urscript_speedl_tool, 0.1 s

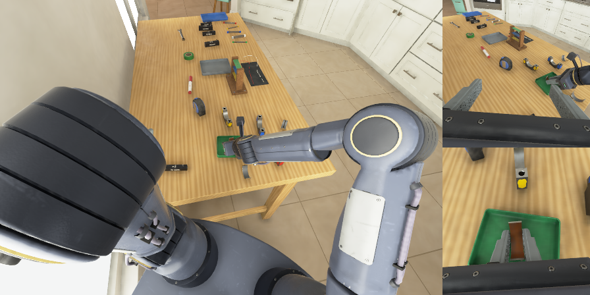R 47 623 456, -18 75 64, 96 0 26, 20. L -237 377 341, 47 42 77, 85 2 -53, 110. Camera 644, 0 82 58, 100 0 0

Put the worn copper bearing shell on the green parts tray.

speedl(in_tool([0.000, 0.000, 0.000, 0.00, 0.00, 0.00]), a=5) # right
rq_move(177) # right
speedl(in_tool([0.000, 0.000, 0.000, 0.00, 0.00, 0.00]), a=5) # left
rq_move(0) # left
